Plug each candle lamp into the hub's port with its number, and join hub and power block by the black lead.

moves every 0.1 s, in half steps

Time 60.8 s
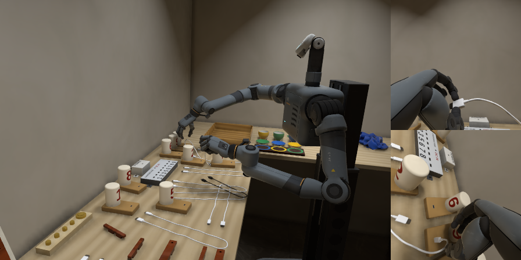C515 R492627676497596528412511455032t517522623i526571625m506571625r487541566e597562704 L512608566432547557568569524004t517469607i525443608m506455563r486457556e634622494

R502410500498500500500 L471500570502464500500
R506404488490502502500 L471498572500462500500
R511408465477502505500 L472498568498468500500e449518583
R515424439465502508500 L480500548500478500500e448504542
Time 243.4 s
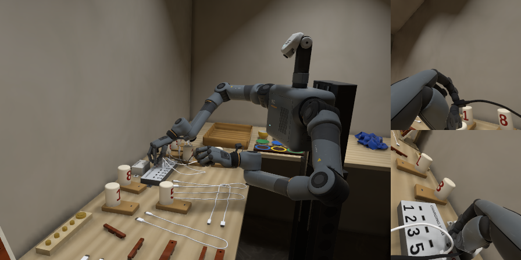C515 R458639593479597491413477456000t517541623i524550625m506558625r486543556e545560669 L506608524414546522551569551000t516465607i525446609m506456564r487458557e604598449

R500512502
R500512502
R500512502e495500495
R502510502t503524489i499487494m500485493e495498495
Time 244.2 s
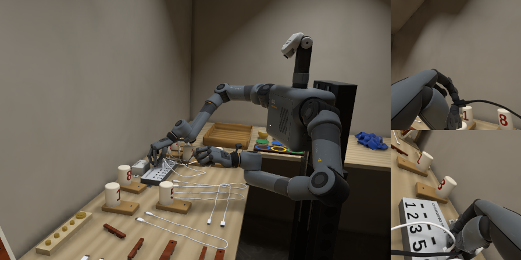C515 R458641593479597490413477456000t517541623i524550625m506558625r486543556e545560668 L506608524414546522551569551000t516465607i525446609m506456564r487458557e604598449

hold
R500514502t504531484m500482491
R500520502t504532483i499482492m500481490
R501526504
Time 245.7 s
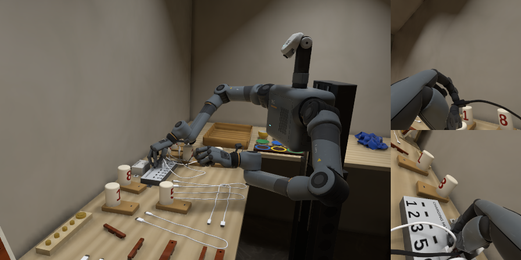C515 R458642593479597490413477456000t517541623i524550625m506558625r486543557e544561668 L506609524414547522551569551000t516465607i525446609m506456564r487458557e604598449

Rt500489500i501513500m500505499r500498508
R500500500t499487501i501511500m500506500
Rt498486501i501510500m500506500r500499505
Rt499488501m500503500r500499503
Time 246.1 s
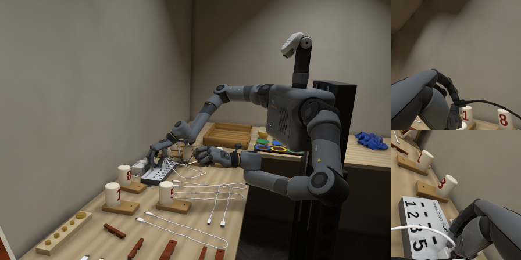C515 R458642593479597491413477456013t517533623i525562625m506565625r487541565e544561668 L506609524414547522551569551000t516465607i525446609m506456564r487458557e604598449

Rt499490501
R504498501t500491501m500499500
R504486499
R504468499t501491500i500503500m500502500
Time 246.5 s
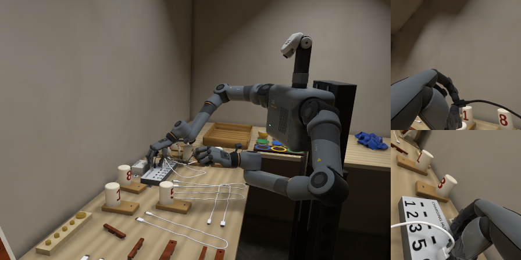C515 R458641593479597491413477456023t516525624i525565625m506565624r487540567e544560668 L506609524414547522551569551000t516465607i525446609m506456564r487458557e604598449

R503444497
R502430500t501496500
R502452500t500502500
Rt500506500
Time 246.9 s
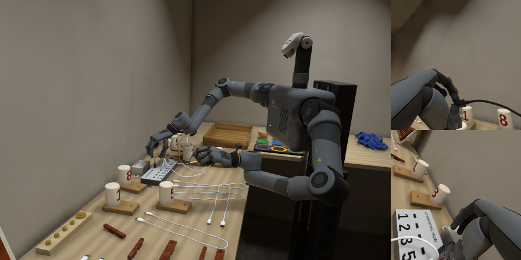C515 R458629593479597491413477456031t517520624i525568625m506567625r487540567e546552670 L506608524414546523551569551000t516465607i525446609m506456564r487458557e604598449

Rt500506500
Rt500504500
hold
hold
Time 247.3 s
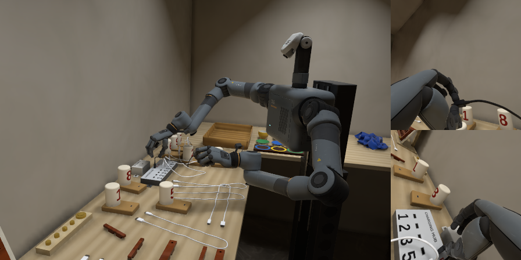C515 R458630593479597491413477456025t517525624i525568625m506567625r487540567e546552670 L506608524414547522551569551000t516465607i525446609m506456564r487458557e604598449

R502498498
hold
hold
hold
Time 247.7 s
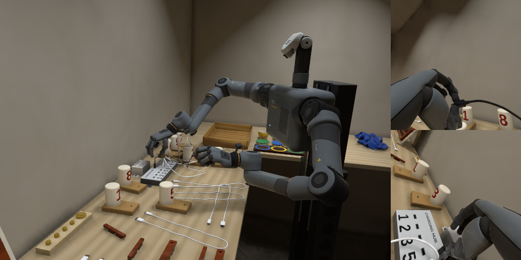C515 R458629593479597491413477456025t517526624i525568625m506567625r487540567e546552669 L506608524414546522551569551000t516465607i525446609m506456564r487458557e604598449

hold
hold
R500472500t500496500i500504500m500505500 L484500520
R500442500 L468500542e456530534
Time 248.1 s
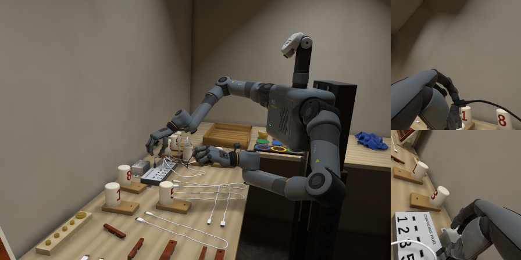C515 R458625592479597491413477456029t517524624i526570625m506570625r487540567e546551670 L504609527414546522551569551000t516465607i525446609m506456564r487458557e602599451

R502418498496500499500 L458500559e441536548
R507410494492498500500 L453500564e441536556
R523414483480498500500 L456500559e447530555
R539430471467496501500 L466498549500500500500e459520546
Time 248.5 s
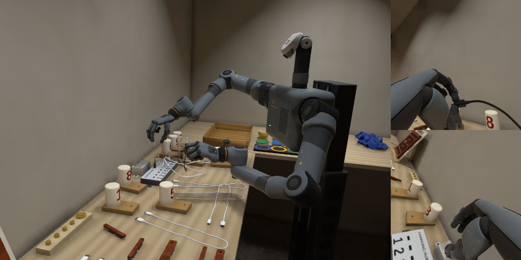C515 R462607590479596480414472458033t517522624i526572625m506572625r487540567e551541672 L494609540414546522551569551000t516465607i525446609m506456564r487458557e590606462

R552452460457494501500 L483498526e477510526
R561468452451494501500 L496498509
R559486454455494500500 L500500500500500500500
R551494460459494499500 Lt503490496i499511493m500499499r500499499
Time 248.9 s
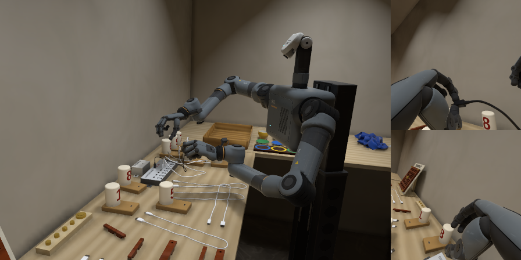C515 R473600579479584449416458466033t517522624i526572625m506572625r487540567e559550679 L493608542414546522551569551000t516465607i525446609m506456564r487458557e587608465

R547496461461494499500
R548496459459494501500
R552494456455496502500
R554496455455496500500 L502500500
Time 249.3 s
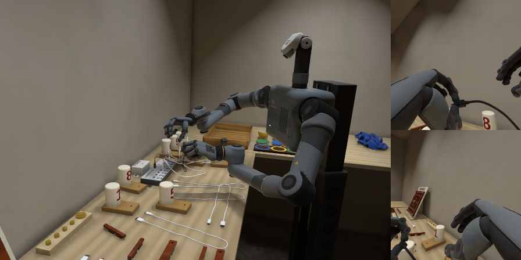C515 R484598569481564425417449477033t517522624i526572625m506572625r487540567e566574681 L493608542414546522551569551000t516465607i525446609m506455563r486457556e587608465

R557496451455496500500
R557502444455496502500
R551518442463498500500
R537534445473498500500
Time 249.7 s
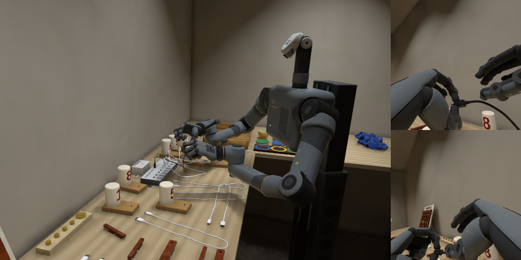C515 R495599557483540410417444491033t517522624i526572625m506572625r487540567e580606669 L493608542414546522551569551000t516465607i525446609m506455563r486457556e587608465

R517546455
R502544471
R497524486
hold
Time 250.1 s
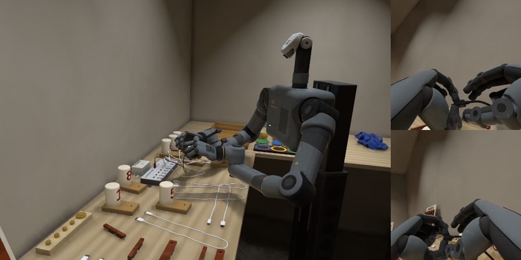C515 R496605552483537409418444493033t517522624i526572625m506572625r487540567e585616659 L493608542414546522551569551000t516465607i525446609m506455563r486457556e587608465

R500500502
hold
hold
hold
R498500500498500500500
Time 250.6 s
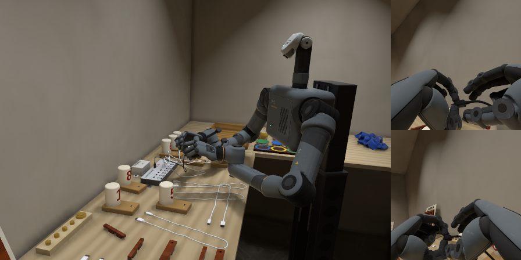C515 R496606552483537409418444493033t517522624i526572625m506572625r487540567e585616659 L493608542414546522551569551000t516465607i525446609m506455563r486457556e587608465

hold
R500500500500500500500
hold
hold
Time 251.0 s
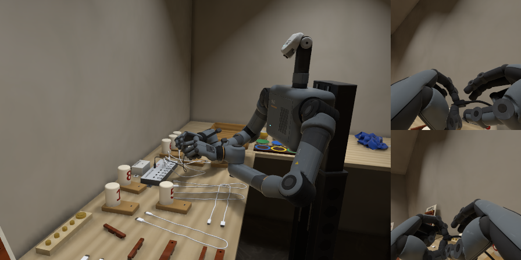C515 R496606552483537409418444493033t517522624i526572625m506572625r487540567e585617659 L493608542414546522551569551000t516465607i525446609m506455563r486457556e587608465

R502498498496506491500t500504500i500496500m500496500
R503498495492514481500t500508499i500496499m500497499
R505498495488520474500t500502500i500498500m500498500e514510489
R507496492487524470500t500505499i500497499m500497499
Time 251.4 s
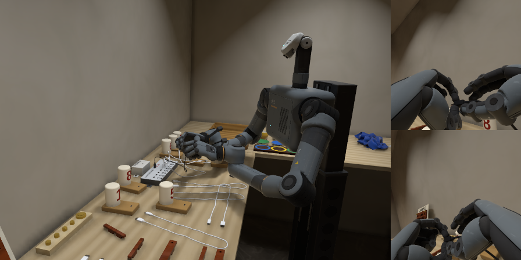C515 R496605551478533408410457506025t517527623i525568624m506569624r487540567e587618657 L493608542414546522551569551000t516465607i525446609m506455563r486457556e587608465

R507498492486526466500t501514496i499492498m500493498r500500498
R505498493484526467500t500502500i500499500m500499500r500501500
R505498493485524469500t500494501i500503501m500502501r500500501
R502498491488520472500t500490502
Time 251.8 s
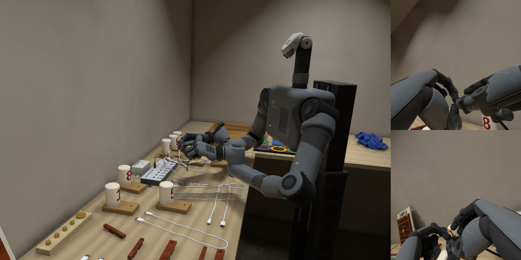C515 R497605550470530409405479525019t517530623i525566624m506567624r487541566e590622652 L493608542414546522551569551000t516465607i525446609m506455563r486457556e587608465

R501502487491514479500t500494502
R499502486495510487500t500502500i500498500m500498500
R498502492t500506500i500496500m500496500
Rt500507499i500496500m500496500
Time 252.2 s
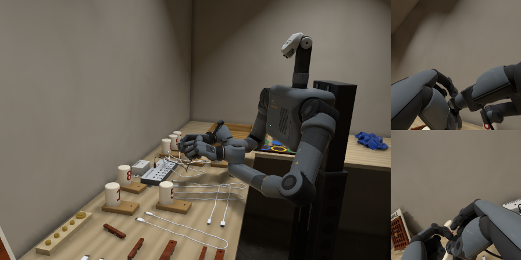C515 R497605548466529411406491533020t517529624i525565625m506565624r487540567e591624647 L493608542414546522551569551000t516465607i525446609m506455563r486457556e587608465

R500500500t500505500i500496500m500496500
Rt500504500i500495500m500496500
Rt500503500i500495500m500496500
Rt500504500i500495500m500496500
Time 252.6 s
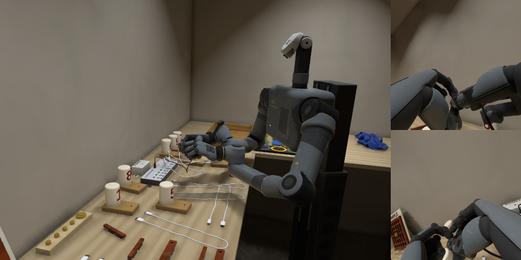C515 R497605548466529411406490533010t517534623i525560625m506561624r487540567e591624647 L493608542414546522551569551000t516465607i525446609m506455563r486457556e587608465

Rt500504500i500495500m500496500
Rt500504500i500495500m500495500
Rt500499500i500495500m500501500
Ri499494500
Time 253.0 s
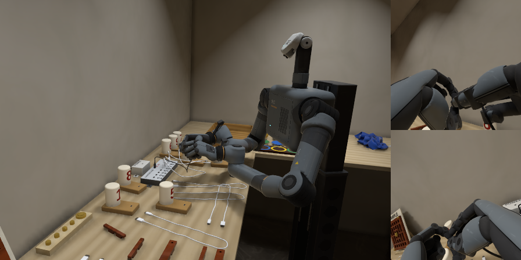C515 R497605548466529411406490533005t517535624i524555625m506559625r487540567e591624647 L493608542414546522551569551000t516465607i525446609m506455563r486457556e587608465

Ri499494500
Rt500502500m500499500
Rt501513497i499493497m500493498r500500498
Rt502524491i499490495m500488495r500500497
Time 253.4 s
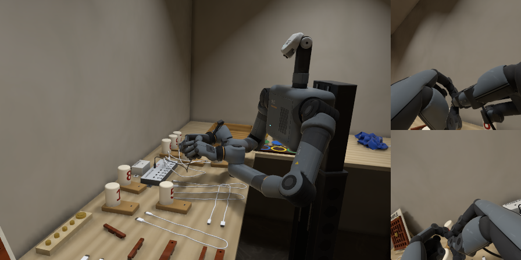C515 R497605548466529411406490533000t517537624i524548624m506558625r487540566e591624647 L493608542414546522551569551000t516465607i525446609m506455563r486457556e587608465

Rt502523491i499490495m500488495r500500497
Rr500500497 Lt504491497i499510494
Rt503522491m500489495r500500497 Lt503495498i499507496
Ri499491496r500500497 Lt503496499i499506497
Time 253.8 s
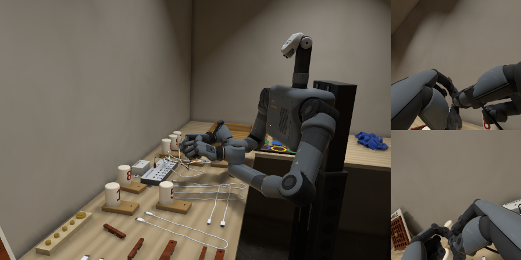C515 R497605548466529411406490533000t517538623i524548624m506558625r487540562e590624647 L493609542414546522551569551000t516465607i525446609m506455563r486457556e587608465

Rr500500497
Rr500500497 Lt503495498
hold
Rt503523490m500488494r500501497 Lt503493497i500507496
Rt503526489i499488495m500486494 Lt503492497i500508495
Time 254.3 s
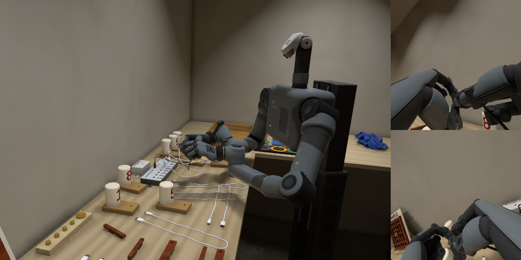C515 R497605548466529411406490533000t517538623i524548624m506558625r487541558e591624647 L493608542414546522551569551000t516466607i525446610m506455563r486457556e587608465

Rt504529487i499486494m500485493 Lt503491496i499509494
Rt503521492i499490496m500488495r500501499 Lt502495498i499506497
Rt503522492 Li499505497
Rt503522491r500501499 Lt501498499i500502499
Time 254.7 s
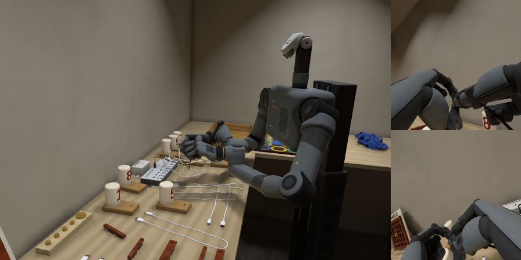C515 R497605548466529411406490533000t517538623i524548624m506558625r487542557e591624647 L493608542414546522551569551000t516466607i525446610m506455563r486457556e587608465

Rt503525489i499488494m500486493 Lt501500500i500499500
Lt500501500i500499500
Rt503524490i499489495m500487494 Lt500502500i500498500
Rt503522491 Lt500502500i500498500
